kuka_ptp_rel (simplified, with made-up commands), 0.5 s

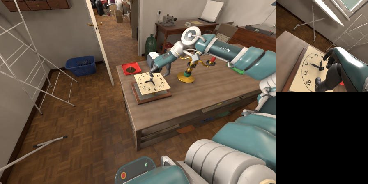R joints 123 77 -117 101 -51 69 119, 468 -281 1008, 6 2 -100, 22 98 4, 38, tips 14 11 115, 15 84 116, 6 43 74, -10 40 66, -21 39 59. Torso joints 639. Base. Head -20 50. Camera 125 -31 1356, 60 -22 -77, -34 -94 0

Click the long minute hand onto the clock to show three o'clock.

PTP_REL {A1 5.91, A2 13.63, A3 7.07, A4 7.36, A5 -2.23, A6 14.28, A7 4.34}
GRIP(39.3)
SET_thumb({thumb_x 0.3, thumb_y -1.1, thumb_z 0.5})
